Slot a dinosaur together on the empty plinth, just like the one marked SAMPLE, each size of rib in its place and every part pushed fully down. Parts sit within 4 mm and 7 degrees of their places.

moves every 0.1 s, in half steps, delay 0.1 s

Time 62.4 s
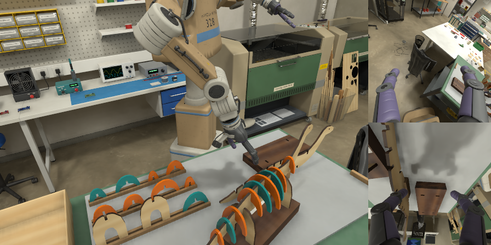C529 R541625418528595516451500587085t500447646i500548647e482519406 L635545577561552440457457420126t500575646i500426647e580521670

R424472441483504534500t500508500i500489500
R423474443483504534500t500508500i500488500
R421474443483502534500t500508500i500488500
R421474443483502534500t500507500i500488500
R422474441483502534500t500510500i500488500
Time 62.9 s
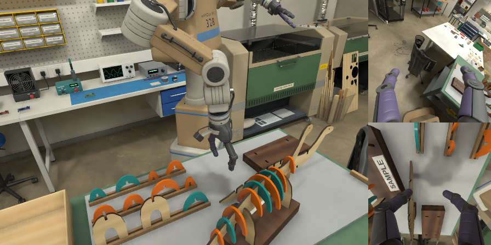C529 R522619403503600503453499588058t500458646i500532647e477516407 L636545577561552440457457420126t500575646i500426647e580521670

R422474441483502534500t500512500i500488500
R422474441481504533500t500512500i500494500
R423476443481504533500t500512500i500494500
R419478442483502534500t500512500i500496500
R419484442484502530500t500503499i500493498
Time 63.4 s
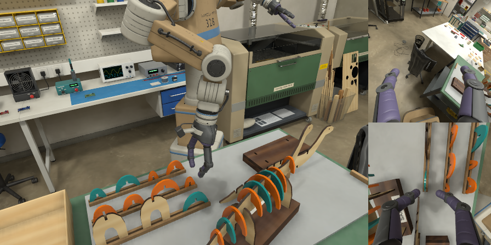C529 R500613387474596488456499590027t500476646i500520647e478516407 L636545577561552440457457420126t500575646i500426647e580521670

R419490442486502525500t500509496i500482493
R430504452489500517500t500503499i500496499
R443516464494500511500t500509498i500492497
R465520480t500499502i500509503
R482520491t500498502i500508503
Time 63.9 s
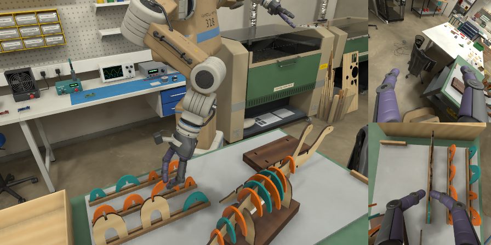C529 R482614374459589481457499590006t500486644i500508643e477517407 L635545577561552440457457420126t500575646i500426647e580521670

hold
R497502501
R499498504498500499500
hold
hold
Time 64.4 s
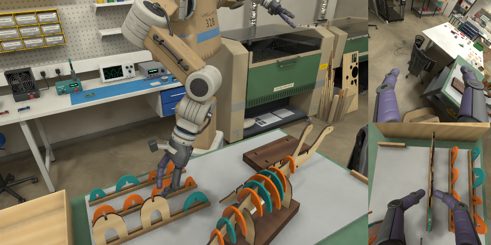C529 R481617374459589481457500590017t500483646i500516647e478517407 L636545577561552440457457420126t500575646i500426647e580521670

hold
hold
R499496502
R500496504
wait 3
R491510501
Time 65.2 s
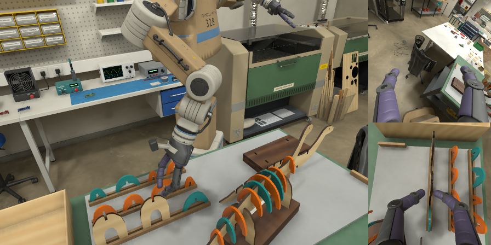C529 R481617374459589480457500590017t500483646i500516647e478517407 L636545577561552440457457420126t500575646i500426647e580521670

R484524503
R481534499
R478538496
R481536495
R481534495
